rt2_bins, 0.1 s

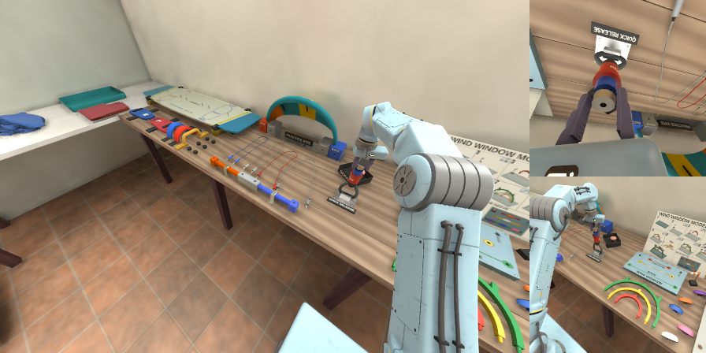R 636 269 1016, 0 0 -100, -44 90 0, 38. Base. Camera 6 234 1459, 58 44 -69, 60 -80 0

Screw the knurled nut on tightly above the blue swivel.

0 125 126 128 128 128 171 122 128 128 128
